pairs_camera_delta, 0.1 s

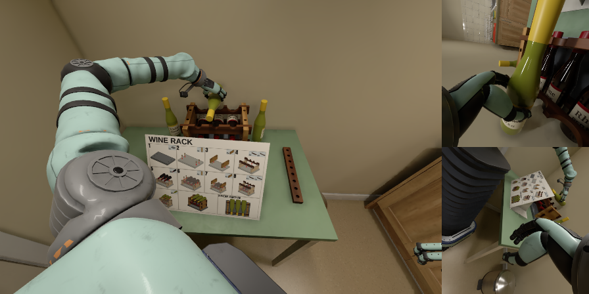R 474 261 360, 1 68 73, -82 -41 39, 28, tips 13 19 104, 19 60 105, 5 59 106. L -29 -222 727, 3 17 98, -99 -12 5, 51, tips 14 -10 105, 20 -74 106, 6 -75 105. Base. Head 42 46. Camera 639, -2 -68 -73

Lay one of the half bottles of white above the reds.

R: position x=+0 y=+0 z=-1 grip=+1 thumb thumb_x=+0 thumb_y=+0 thumb_z=+0 index index_x=+0 index_y=+0 index_z=+0 middle middle_x=-1 middle_y=+1 middle_z=+0 | L: position x=+9 y=+5 z=+9 rotation rx=-1.6 ry=+0.2 rz=-4.2 grip=-15 thumb thumb_x=-1 thumb_y=-29 thumb_z=-7 index index_x=-2 index_y=+16 index_z=-1 middle middle_x=-1 middle_y=+17 middle_z=-3 | base forward=+0 left=+0 turn_left=+0.0 | head pan=-0.1 tilt=+0.0
